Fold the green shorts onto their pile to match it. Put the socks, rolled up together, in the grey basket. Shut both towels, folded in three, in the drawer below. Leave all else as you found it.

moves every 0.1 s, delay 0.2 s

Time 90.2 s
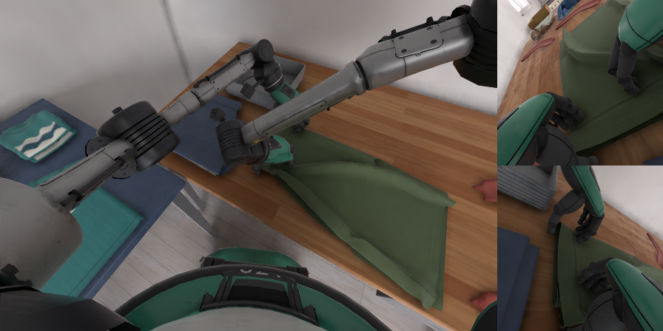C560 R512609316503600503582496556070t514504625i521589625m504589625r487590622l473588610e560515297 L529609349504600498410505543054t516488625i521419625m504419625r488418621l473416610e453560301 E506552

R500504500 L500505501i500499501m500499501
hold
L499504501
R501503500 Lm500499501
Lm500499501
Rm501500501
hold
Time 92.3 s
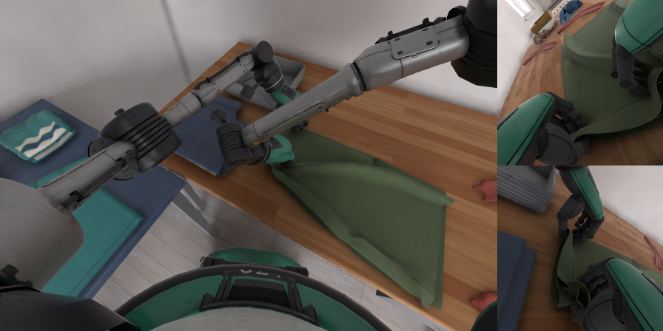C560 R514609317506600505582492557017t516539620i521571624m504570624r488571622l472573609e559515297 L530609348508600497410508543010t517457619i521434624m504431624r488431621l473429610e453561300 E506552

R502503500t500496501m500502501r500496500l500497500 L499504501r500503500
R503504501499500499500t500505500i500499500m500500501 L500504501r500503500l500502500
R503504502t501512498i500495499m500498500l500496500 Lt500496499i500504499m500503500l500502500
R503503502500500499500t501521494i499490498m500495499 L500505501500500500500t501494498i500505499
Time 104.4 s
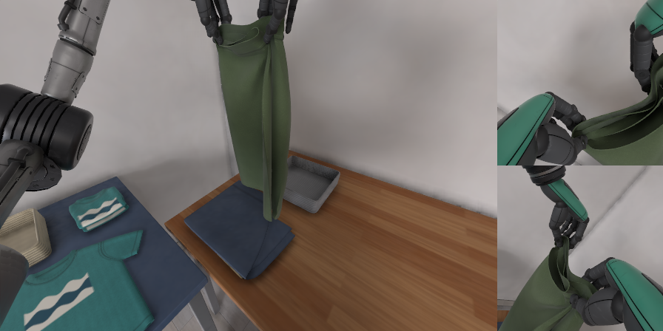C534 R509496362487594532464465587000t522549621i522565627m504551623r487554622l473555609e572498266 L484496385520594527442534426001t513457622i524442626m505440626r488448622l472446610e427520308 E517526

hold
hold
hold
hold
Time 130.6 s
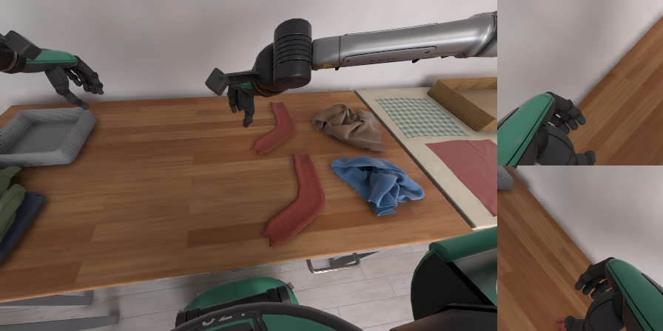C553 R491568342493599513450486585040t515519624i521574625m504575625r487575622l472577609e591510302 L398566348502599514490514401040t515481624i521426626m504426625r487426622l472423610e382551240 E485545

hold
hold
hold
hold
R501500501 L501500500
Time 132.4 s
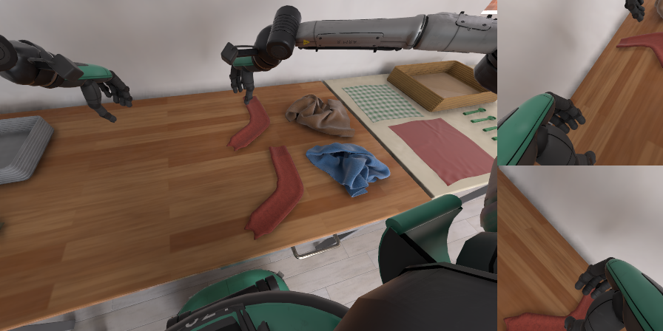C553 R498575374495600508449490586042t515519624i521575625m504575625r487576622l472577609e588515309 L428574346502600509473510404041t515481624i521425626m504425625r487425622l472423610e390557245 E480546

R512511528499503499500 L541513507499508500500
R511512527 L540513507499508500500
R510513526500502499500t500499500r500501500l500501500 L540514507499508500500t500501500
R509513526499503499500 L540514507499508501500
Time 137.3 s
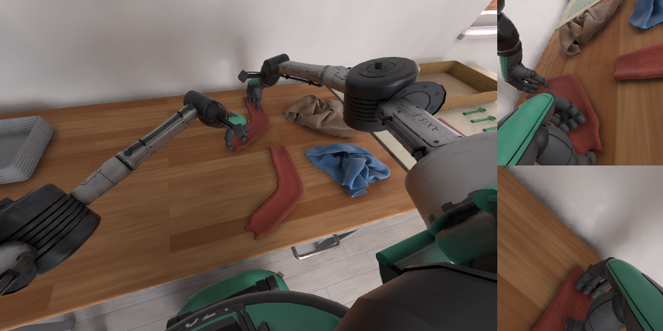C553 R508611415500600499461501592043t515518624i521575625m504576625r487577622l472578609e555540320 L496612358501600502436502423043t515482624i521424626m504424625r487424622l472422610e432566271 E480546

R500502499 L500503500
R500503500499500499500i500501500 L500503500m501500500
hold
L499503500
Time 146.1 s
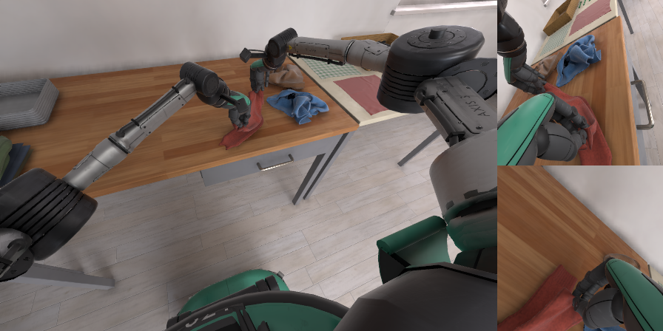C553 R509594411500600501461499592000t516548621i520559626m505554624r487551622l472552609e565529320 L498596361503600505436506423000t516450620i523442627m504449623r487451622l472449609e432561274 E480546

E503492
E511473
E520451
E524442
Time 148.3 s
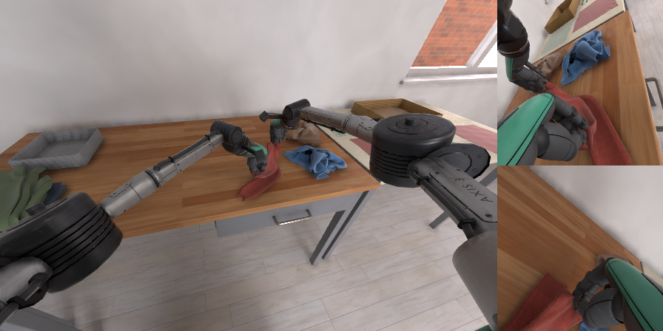C539 R528601415499600505480495598000t516548621i520559626m505554624r487551622l472552609e564538311 L511603366503600504429505430000t516450620i523442627m504449624r487451622l472449609e442557281 E486532

R496515495502501500500 L494513495e489501498
R495514493 L493512494e489503497
R494512492501500500500 L493512493e489506497
R494510492 L494510492500501499500e489506496
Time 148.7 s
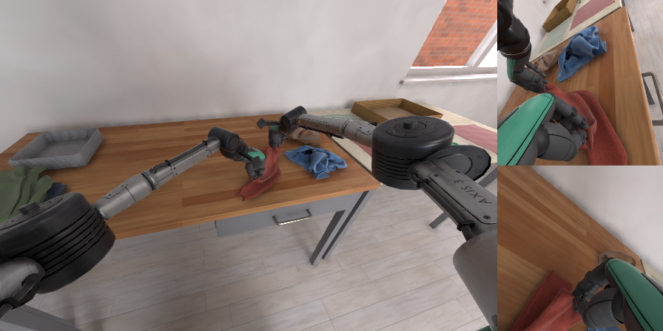C539 R527606414499600508482492598000t516548621i520559626m505554624r487551622l472552609e565539311 L509607365503600504428505431000t516450620i523442627m504449624r487451622l472449609e439557280 E486532

R495510491 L493510491e488507496
R494507491 L493507491
R495507491 L495506491
R496504493 L496504493
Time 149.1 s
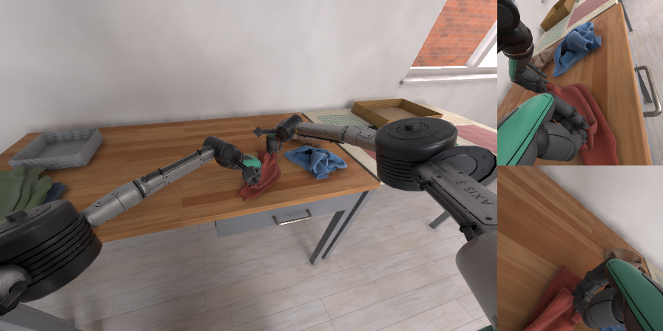C539 R524612410499600509482491598000t516548621i520559626m505554624r487551622l472552609e568539310 L506613361504600504427506431000t516450620i523442627m504449624r487451622l472449609e433560278 E486532

R497503495 L497503495
hold
hold
hold
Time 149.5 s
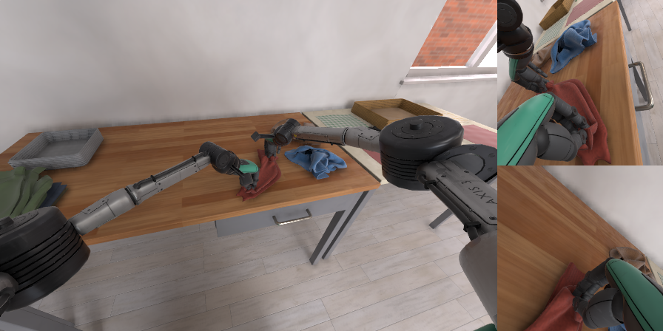C539 R523613408499600509482491598000t516548621i520559626m505554624r487551622l472552609e569539310 L504614359504600504428506431000t516450620i523442627m504449624r487451622l472449609e430561277 E486532

hold
hold
R499500499 L500499499
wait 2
L500499500
hold
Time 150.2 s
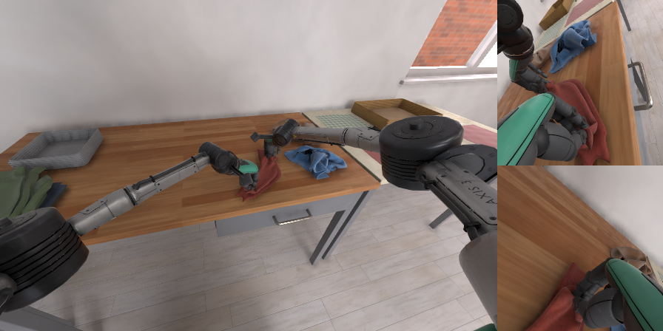C539 R522614407499600509482491598000t516548621i520559626m505554624r487551622l472552609e569539310 L504614359504600504427506431000t516450620i523442627m504449624r487451622l472449609e430561277 E486532

hold
Rt502514493i500484494m500495498r500501500l500502500 Lt502487494i497517493m500503499r500498500l500498501
R500499500t500501500i501492498m499500500r500505500l500505500 Lt500502501i497508497m500498501r500494500l499494501
Rt499490503i501497499m499503500r500507500 Lt499512504i497502499m500494502r500493500l500493500
Rt498489504i500498500m500504501l500505500 Lt499514504i497501498r500493500
Rt498488503i500498499 Lt498516504i498503498m500494501l501496500
Rt499494502
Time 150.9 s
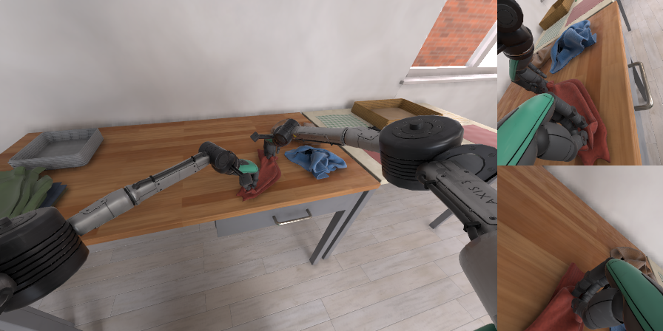C539 R522614407499600509482491598000t516543623i521557626m504555625r487556622l472557609e569539310 L504614359504600504427506431000t516455622i522441627m504446625r487446622l472444609e430561277 E486532

Rt500499500 Lt500502500m500499500
Rt501499500i500503501m500502500r500502500l501503500 Lt500501500i500497501m500498500r500497500l500496500
Rt501496499i500506500m500505499r500506500l501506500 L500499499t500503500i500494501m500495500r500494500l500494500
R501499500t500499500i500503500m500502500r500502500l500503500 L500499498t500501500i500497500m500498500r500497500l500497500
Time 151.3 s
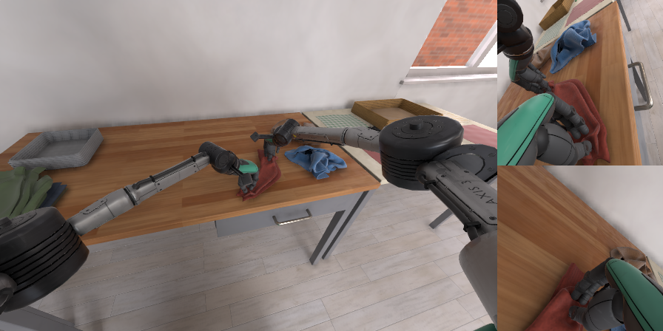C539 R522613407499600509482491598008t515535625i521557625m504558626r487558622l472560609e569539310 L504614359504600504427506431008t515466625i521443625m504442625r487442622l473440610e430561277 E486532

R502498500500500501500t500494500i500506500m500506500r500506500l500506500 Lt500506500i500493500m500494500r500493500l500494500
Rt500498500i500503500m500502500r500502500l500502500 L500499499t500501500i500499500m500499500r500499500l500499500
R501499499t500492500i500508500m500507500r500508500l500508500 L500499499500500501500t500506500i500494500m500494500r500494500l500494500
R501499499t500499500i500501500m500501500r500501500l500501500 L500498499t500501500i500499500m500499500r500499500l500499500
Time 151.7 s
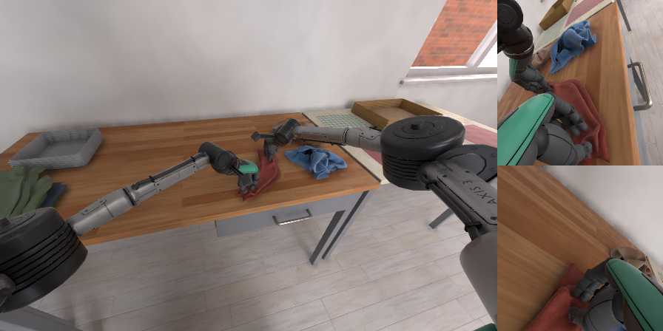C539 R523613407498600509482491598018t515530625i521563625m504564625r487564622l472566609e569539310 L504614358504600504427506431019t515470625i521436626m504436625r487435622l472434610e429561277 E486532

Rt500494500i500506500m500506500r500506500l500506500 L500499498t500507500i500493500m500493500r500494500l500493500
R501499500t500490500i500509500m500510500r500509500l500509500 Lt500511500i500490500m500490500r500490500l500490500
Rt500487500i500513500m500513500r500513500l500512500 Lt500513500i500487500m500487500r500489500l500487500
Rl500509500 Lr500491500
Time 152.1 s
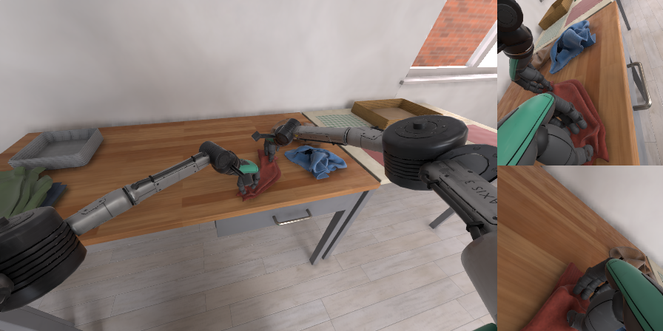C539 R523613407498600509482491598031t515524625i521570625m504570625r487571622l472573610e570538310 L504614358503600504427505431032t515476625i521430626m504430625r487429622l472427610e429561277 E486532

hold
hold
L500499500
hold
hold
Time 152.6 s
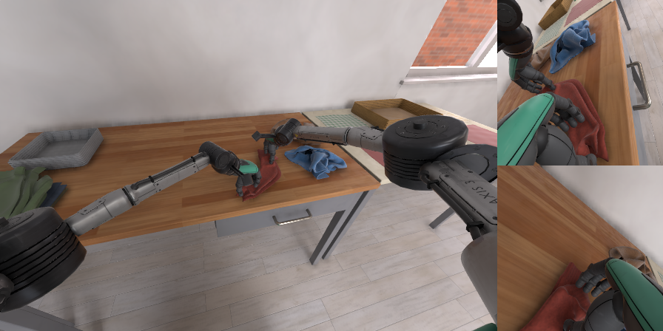C539 R523613407498600509482491598050t515515625i521579625m504579625r487580622l472582610e570538310 L504614358503600504427505431049t514485625i521421626m504421625r487421622l472418610e429561277 E486532

hold
hold
R500499500
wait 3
R501496500 L499498499
R502492500 L499497499
R503486500 L498495499
R504482499 L498493498500500499500
R505478499 L497491498
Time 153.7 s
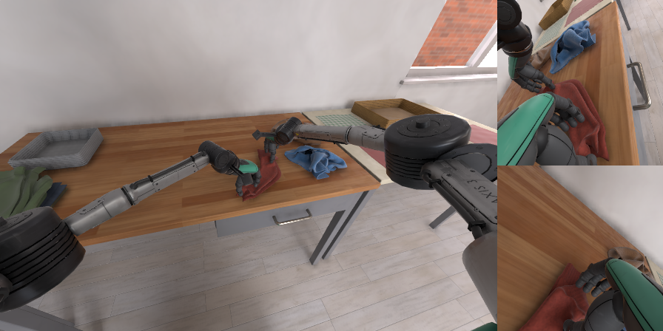C539 R524611407498600509482491598050t515515625i521579625m504579625r487580622l472582610e570538310 L504613358503600504427505431050t514485625i521421626m504421625r487421622l472418610e429561277 E486532

R506476500 L497491498
R506475500 L497491498
R506475500 L498491497500500499500
R505477500 L498491497
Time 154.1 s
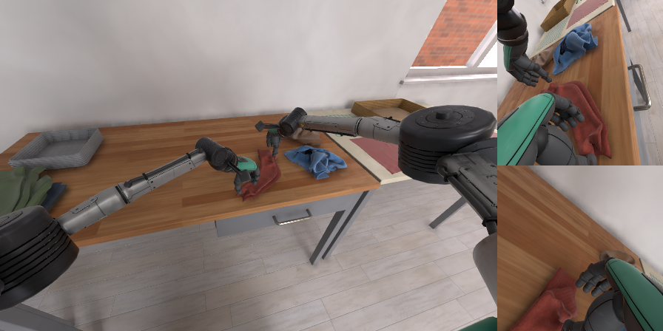C539 R526603407498600509482491598050t515515625i521579625m504579625r487580622l472582610e574533309 L503610357504600504427506431050t514485625i521421626m504421625r487421622l472418610e427560277 E486532

R505480500 L498492498
R504485499 L498494499
R503489500 L499496499
hold
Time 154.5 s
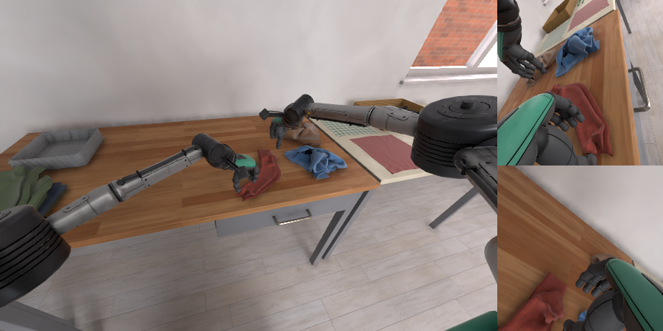C539 R528592407498600509482491598050t515515625i521579625m504579625r487580622l472582610e578529308 L502606356505600504428506431050t514485625i521421626m504421625r487421622l472418610e424559276 E486532

R500498500
hold
hold
hold
L499500499
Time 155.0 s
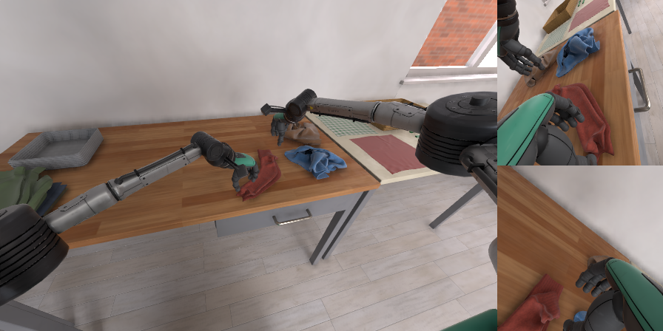C539 R529590407498600509482491598050t515515625i521579625m504579625r487580622l472582610e578528308 L502605356505600504428506431050t514485625i521421626m504421625r487421622l472418610e424559276 E486532

L498500498 B501499500
L498500497 B502498499
L498500497 B503497499
L497500496 B503497499
L495499495 B504496499
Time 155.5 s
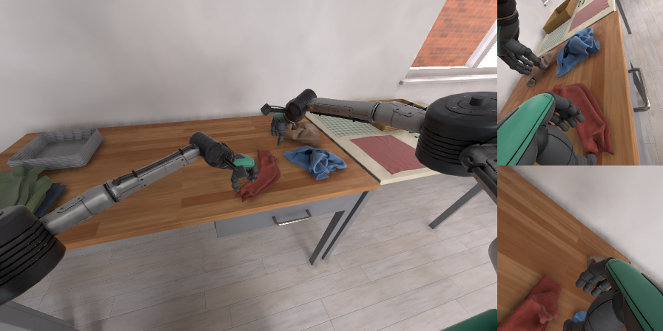C539 R529590407498600509482491598050t515515625i521579625m504579625r487580622l472582610e578528308 L501605355505600504428506431050t514485625i521421626m504421625r487421622l472418610e423559276 E486532

L494499493501499500500 B505495498
L494500492 B506494498
L494501492 B507494498
L494500491 B508493498
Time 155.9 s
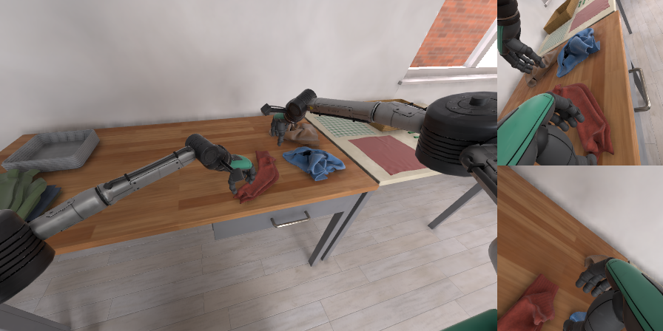C539 R529590407498600509482491598050t515515625i521579625m504579625r487580622l472582610e578528308 L499605352505600505428507431050t514485625i521421626m504421625r487421622l472418610e419560274 E486532

L492500490 B508492497
L492500489499499500500 B508492497
L492499489 B509492497
L491499488 B510491497
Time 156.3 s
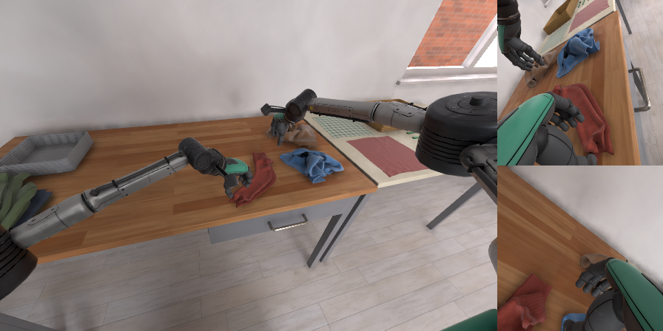C539 R529590407498600509482491598050t515515625i521579625m504579625r487580622l472582610e577528307 L496606348505600505428507431050t514485625i521421626m504421625r487421622l472418610e415561271 E486532

L489500487 B511490497
L489501487500499500500e485498491 B511490497
L490500486 B511489497
L490499485 B511489497
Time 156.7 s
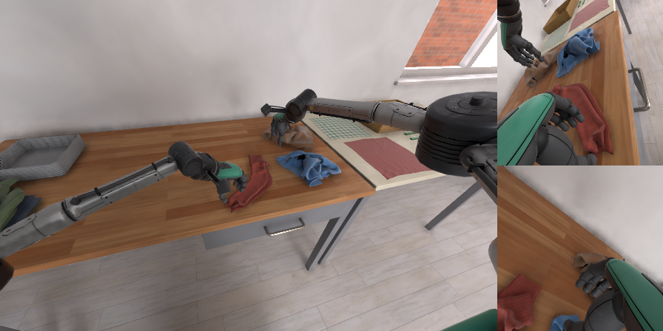C539 R529590407498600509482491598050t515515625i521579625m504579625r487580622l472582610e578528307 L491605342505600505429507430050t514485625i521421626m504421625r487421622l472418610e408561267 E486532

L490500485 B512489496
L489500485499499500500 B513489496
L488500485 B513488496
L488500485500499500500 B512488496
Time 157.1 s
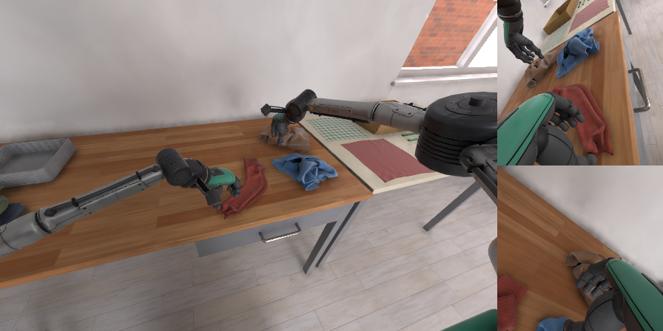C539 R529590408498600509482491598050t515515625i521579625m504579625r487580622l472582610e577529307 L487605337505600505430507429050t514485625i521421626m504421625r487421622l472418610e403561263 E486532

L489500484 B512488496
L489499483 B513488496
L488500483 B513488496
L488500485499499500500 B513488497
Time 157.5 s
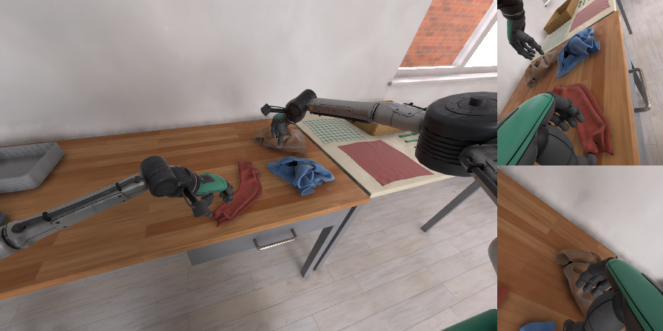C539 R529590408498600509482491598050t515515625i521579625m504579625r487580622l472582610e578529308 L481605329505600505431507428050t514485625i521421626m504421625r487421622l472418610e396561257 E486532

L489500485 B512488497
L490500484500499500500 B512488496
L490500483 B512489496
L489499484 B512489496
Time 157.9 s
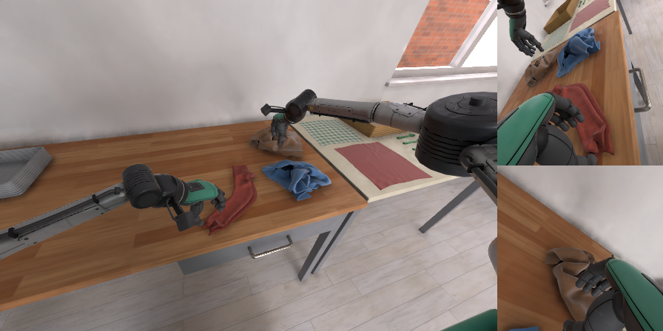C539 R529591407498600509482491598050t515515625i521579625m504579625r487580622l472582610e578528307 L477606323505600505432507427050t514485625i521421626m504421625r487421622l472418610e391561250 E486532

L489500486499499500500 B512489496
L490500486 B511490497
L491500486 B511490497
L491500486 B510490497
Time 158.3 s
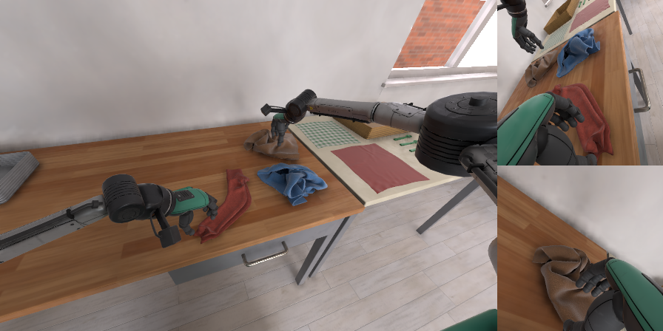C539 R529590407498600509482491598050t515515625i521579625m504579625r487580622l472582610e577528307 L473605317505600505432507427050t514485625i521421626m504421625r487421622l472418610e387560245 E486532

L492499488500499500500 B510491497
L493500489 B509492497
L492500489 B509492497
L493500489 B508492498
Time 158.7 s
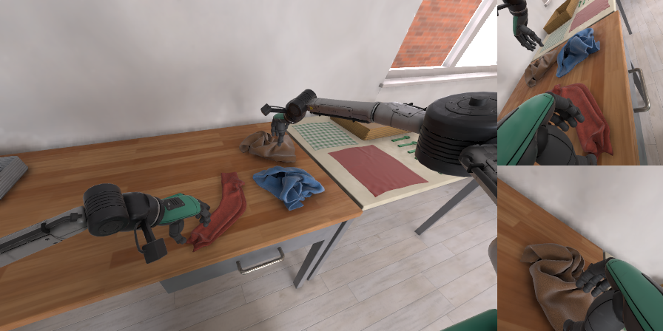C539 R529590407498600509482491598050t515515625i521579625m504579625r487580622l472582610e578528308 L469605311505600505433507426050t514485625i521421626m504421625r487421622l472418610e383558239 E486532

L494499490 B507493498
L495500491 B506494498
L495500492500499500500 B506495498
L495500493 B505495499
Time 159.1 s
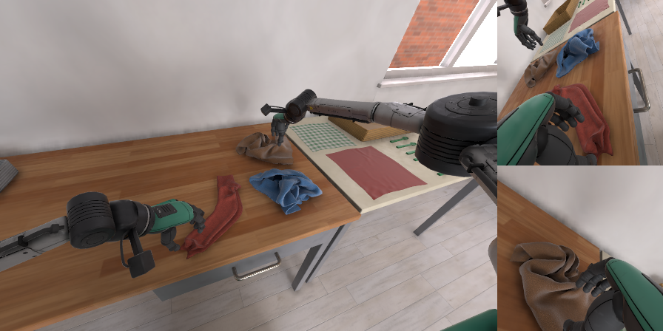C539 R529591407498600509482491598050t515515625i521579625m504579625r487580622l472582610e578528308 L466605307505600505433507426050t514485625i521421626m504421625r487421622l472418610e381557234 E486532

L496500495 B504496499
L498499496 B503497499
L498499496 B503498499
B502498499
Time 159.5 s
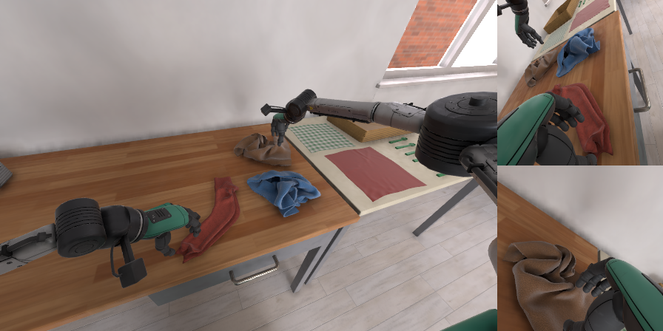C539 R529591407498600509482491598050t515515625i521579625m504579625r487580622l472582610e578528307 L464605304505600505434507425050t514485625i521421626m504421625r487421622l472418610e380556231 E486532

L499500499
L500500499
hold
hold
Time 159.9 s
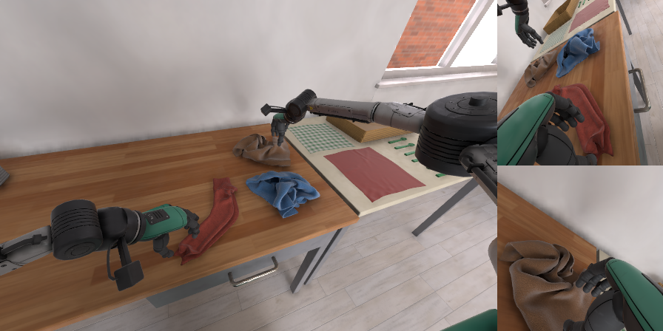C539 R529591407498600509482491598050t515515625i521579625m504579625r487580622l472582610e578528307 L464605304505600505434507425050t514485625i521421626m504421625r487421622l472418610e379556230 E486532

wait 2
E507508
E525530
E545555
E556568
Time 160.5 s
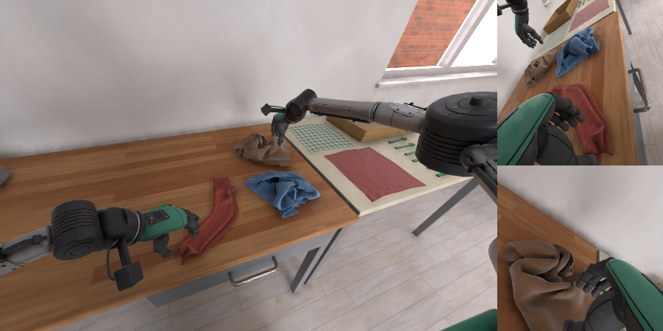C540 R530590407498600509482491598050t515515625i521579625m504579625r487580622l472582610e578528307 L464605304505600505433507426050t514485625i521421626m504421625r487421622l472418610e379556231 E486532

E548558
hold
hold
hold
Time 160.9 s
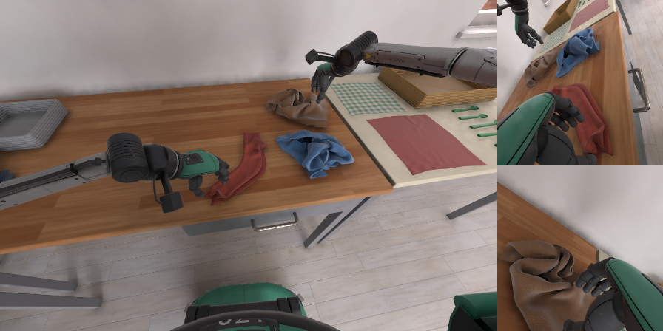C555 R567585400500600509504491600050t515515625i521579625m504579625r487580622l472582610e593523292 L481600313506600504419507442050t514485625i521421626m504421625r487421622l472418610e383550260 E498547

hold
hold
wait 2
L500502500
L501504500
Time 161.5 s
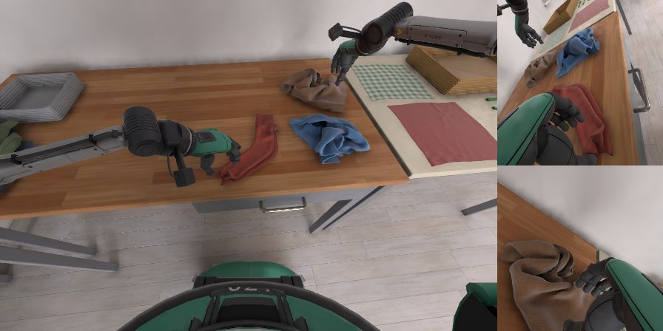C557 R572585399500600509506491599050t515515625i521579625m504579625r487580622l472582610e595523290 L484600314506600503418507444050t514485625i521421626m504421625r487421622l472418610e384550264 E500549

L501507500
L501509501i500501500m500501500l500501500
L501511501501500499500
L502512501
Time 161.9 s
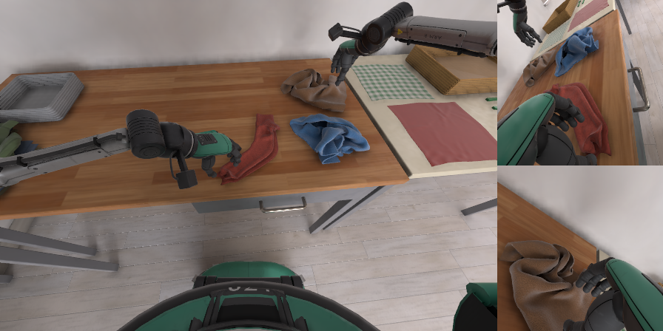C557 R572585399500600509506491599050t515515625i521579625m504579625r487580622l472582610e595523290 L484602315506600503418507444050t514485625i521421626m504421625r487421622l472418610e384551264 E500549

L501512501
L501510501t501499500r500501500
L501508500
L501505500501500500500
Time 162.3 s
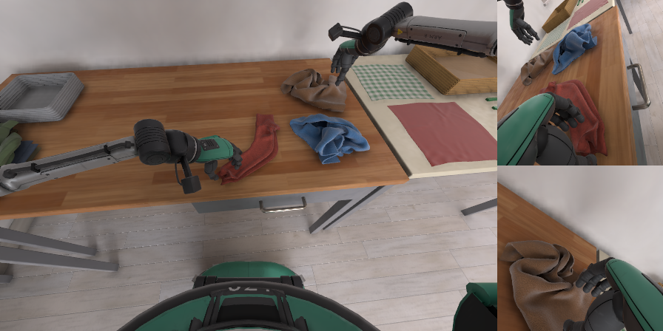C557 R572585399500600509506491599050t515515625i521579625m504579625r487580622l472582610e595523290 L485607315507600504418508444049t514486625i521422626m504422625r487421622l472419610e385553264 E500549

L501502500
hold
hold
hold
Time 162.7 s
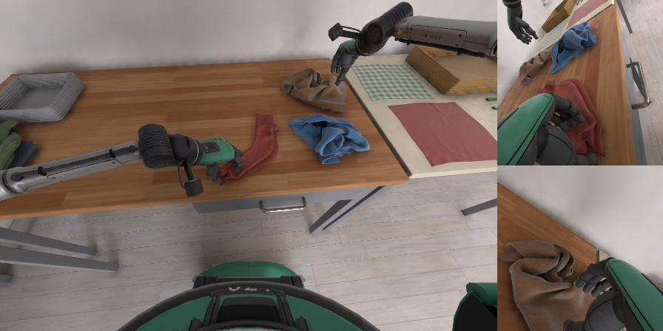C557 R572585399500600509506491599050t515515625i521579625m504579625r487580622l472582610e595523290 L485609315507600505418509444048t515485625i521422626m504422625r487421622l472419610e385554264 E500549

L500500500
L500501500
L500502500
L500503500
hold
L500502500
